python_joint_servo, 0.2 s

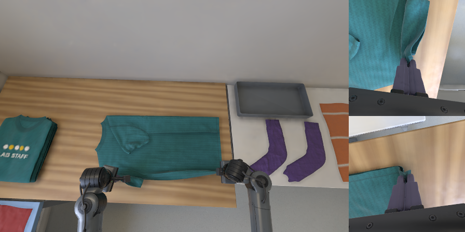R joints -24 2 8 111 -68 -84 -28, 247 -233 51, -1 0 -100, -100 0 1, 5. L joints -39 -7 9 129 -5 -89 74, 206 271 111, 0 0 -100, -98 18 0, 3. Torso joints 592. Base. Head 2 69. Camera 216 2 899, 36 1 -93, 3 -100 0
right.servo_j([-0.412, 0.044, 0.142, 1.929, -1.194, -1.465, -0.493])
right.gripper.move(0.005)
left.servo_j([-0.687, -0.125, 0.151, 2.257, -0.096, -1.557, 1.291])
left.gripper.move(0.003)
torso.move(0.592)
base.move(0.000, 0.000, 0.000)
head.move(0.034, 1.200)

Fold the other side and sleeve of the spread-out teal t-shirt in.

right.servo_j([-0.386, -0.028, 0.199, 1.932, -1.231, -1.519, -0.533])
right.gripper.move(0.000)
left.servo_j([-0.620, -0.113, 0.144, 2.274, -0.089, -1.642, 1.298])
